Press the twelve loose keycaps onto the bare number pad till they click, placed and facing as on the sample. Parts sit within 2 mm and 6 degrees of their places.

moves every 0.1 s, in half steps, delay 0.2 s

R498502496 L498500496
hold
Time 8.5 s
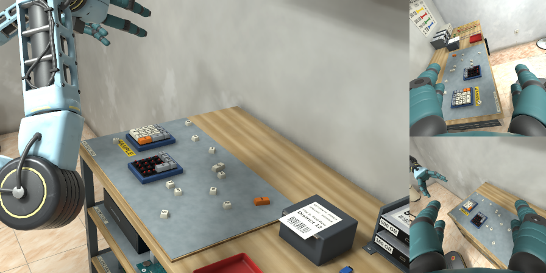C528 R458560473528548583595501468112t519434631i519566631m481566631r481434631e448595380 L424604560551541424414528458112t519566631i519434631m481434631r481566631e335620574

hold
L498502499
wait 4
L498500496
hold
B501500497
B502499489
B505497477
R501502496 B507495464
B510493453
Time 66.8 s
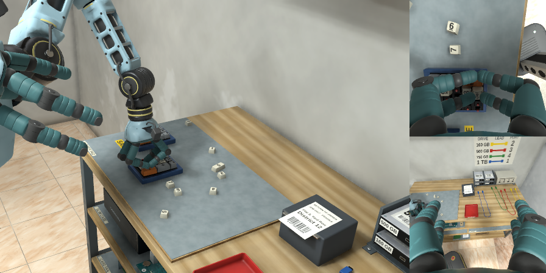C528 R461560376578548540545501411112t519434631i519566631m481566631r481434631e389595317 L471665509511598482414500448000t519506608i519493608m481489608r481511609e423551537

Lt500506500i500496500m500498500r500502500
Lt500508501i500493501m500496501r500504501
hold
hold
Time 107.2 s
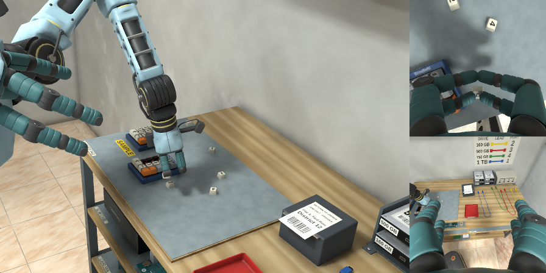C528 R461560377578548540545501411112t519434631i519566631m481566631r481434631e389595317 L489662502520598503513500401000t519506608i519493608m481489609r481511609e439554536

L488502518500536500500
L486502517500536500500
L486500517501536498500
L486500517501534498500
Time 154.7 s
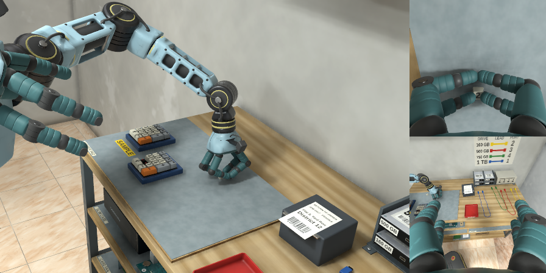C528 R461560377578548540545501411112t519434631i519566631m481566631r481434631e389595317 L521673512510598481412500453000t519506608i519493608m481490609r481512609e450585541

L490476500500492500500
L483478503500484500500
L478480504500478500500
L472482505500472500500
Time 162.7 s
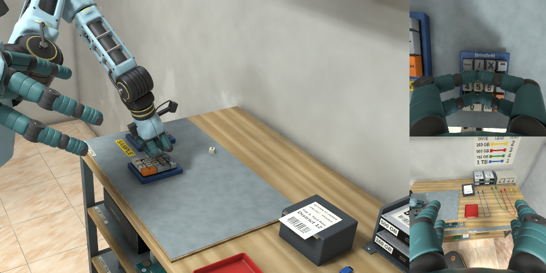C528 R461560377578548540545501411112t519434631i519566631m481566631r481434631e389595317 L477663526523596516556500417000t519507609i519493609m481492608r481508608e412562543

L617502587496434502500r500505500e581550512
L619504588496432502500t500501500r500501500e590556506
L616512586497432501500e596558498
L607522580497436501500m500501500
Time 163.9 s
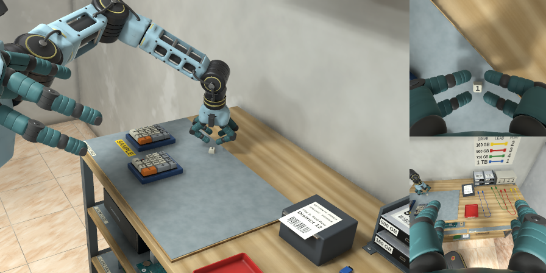C528 R461560376579548540545501411112t519434631i519566631m481566631r481434631e389595317 L514668554505597522598500478016t519516609i519484609m481484609r481516609e443581543

L498520503
L498526503
L496528502t500495500i500505500m500505500r500495500
L497520501
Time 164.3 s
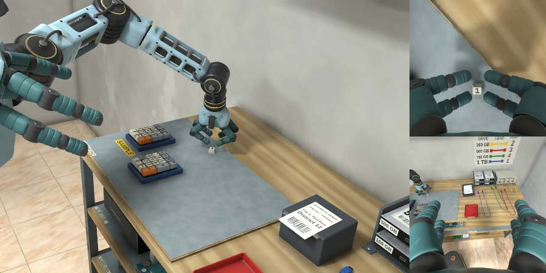C528 R461560377578548540545501411112t519434631i519566631m481566631r481434631e389595317 L515670555505597522597500478016t519516609i519484609m481484609r481516609e444581543

Lt500495500m500505500
Lt500495500i500505500m500505500r500495500
Lt500495500i500505500m500499500r500501500
Lt500495500m500499500r500501500
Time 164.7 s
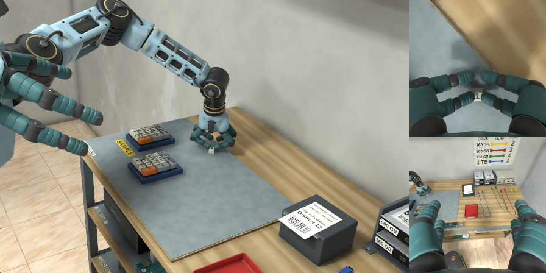C528 R461560377578548540545501411112t519434631i519566631m481566631r481434631e389595317 L514673555505597522597500478006t519511609i519489609m481488609r481512609e445582543

Lt500496500i500505500
Lt500500499i500501499m500502499r500498499
Lt500500499m500504499r500496499
Li500501498
Lt500499499i500502499
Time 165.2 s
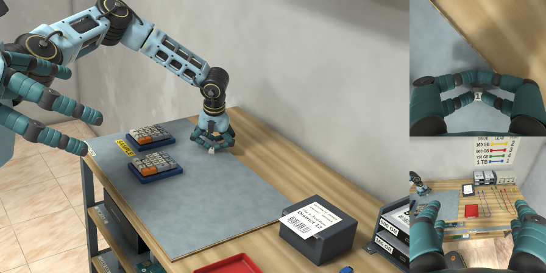C528 R461560377578548540545501411112t519434631i519566631m481566631r481434631e389595317 L514673555505597522597500478000t519506609i519493609m481488609r481512609e445582543

Lt500498499i500504498m500505498r500495498
hold
Li500501499m500503498r500497498
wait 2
L498498499
L498492499t500499500
L498486499m500503499r500497499
L494482498
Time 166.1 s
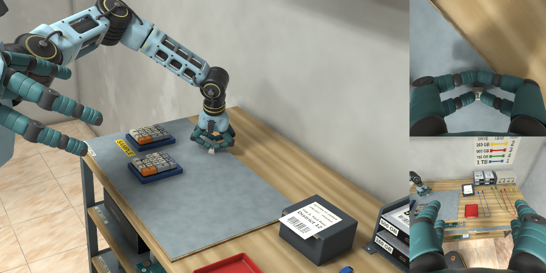C528 R461560377578548540545501411112t519434631i519566631m481566631r481434631e389595317 L514673555505597522597500478000t519506608i519493608m481489609r481511609e445582543

L491480496500502500500
L486480493500506500500
L481484489500510500500
L474486485500514500500
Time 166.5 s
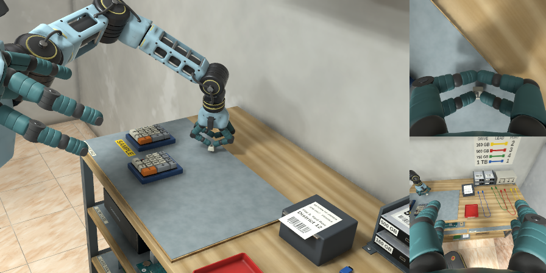C528 R461560377578548540545501411112t519434631i519566631m481566631r481434631e389595317 L514670555505597522597500477000t519506609i519493608m481490609r481511609e443581543

L470488484500514500500
L466488482500516500500
L465488481499518502500
L463488480499518502500
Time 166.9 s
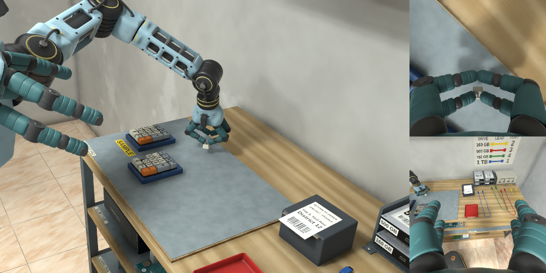C528 R461560377578548540545501411112t519434631i519566631m481566631r481434631e389595317 L510667552507597522595500470000t519506609i519493608m481490609r481511609e439578544

L463488477499518502500e464484507
L463490477500518500500
L463490477500520500500
L461490479500520500500
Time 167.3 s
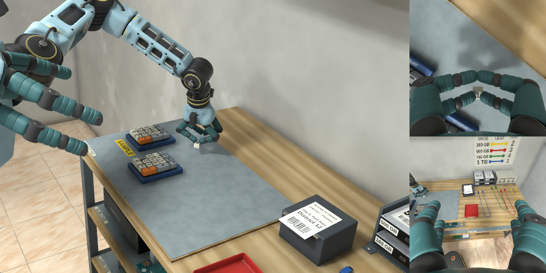C528 R461560377578548540545501411112t519434631i519566631m481566631r481434631e389595317 L504665549509597521591501460000t519506609i519493608m481490609r481511609e434574545

L460490477499520502500
L458492476499520502500
L458494473497522501500
L454496471500524500500
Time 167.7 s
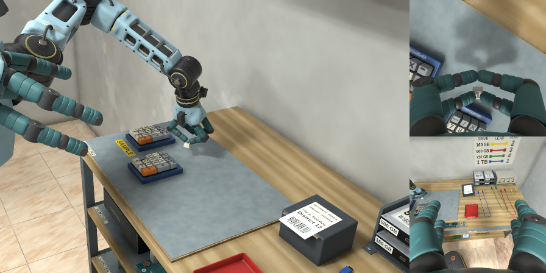C528 R461560377578548540545501411112t519434631i519566631m481566631r481434631e389595317 L498663545511597520586501449000t519506609i519493608m481490609r481511609e428571546

L451498472500524500500
L450500471500524500500e459482496
L447502468499526502500e457484495
L446502466499528502500
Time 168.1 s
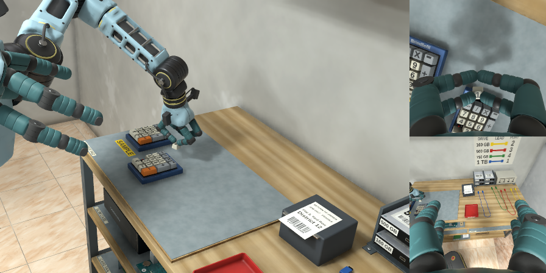C528 R461560377578548540545501411112t519434631i519566631m481566631r481434631e389595317 L491662540514597519578501438000t519506609i519493608m481490609r481511609e422567545

L444502464499528502500
L444502464498528499500
L443502466498528499500
L448504469500526500500
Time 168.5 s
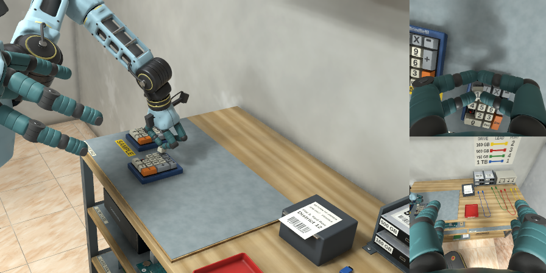C528 R461560377578548540545501411112t519434631i519566631m481566631r481434631e389595317 L482662534517597516567501426000t519506609i519493608m481490609r481511609e415564544

L453506473499524502500
L464508478499518502500
L476508486499512502500
L487506491
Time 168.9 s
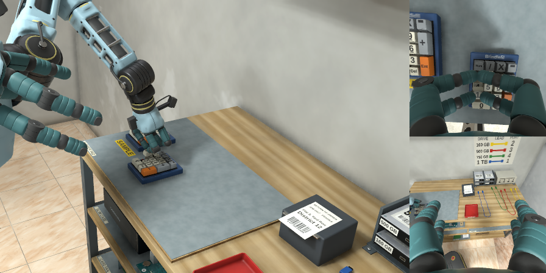C528 R461560376578548540545501411112t519434631i519566631m481566631r481434631e389595317 L474662529519597514556500417000t519506609i519493608m481490609r481511609e409561542

hold
hold
hold
L497506501
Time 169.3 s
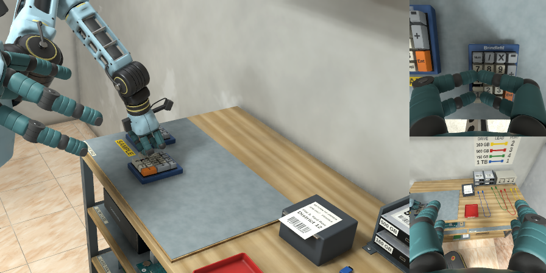C528 R461560376578548540545501411112t519434631i519566631m481566631r481434631e389595317 L471663527519597512551500414000t519506609i519493608m481490609r481511609e408560542

L497510501
L497516501
L498516499
L498516499
L498514499
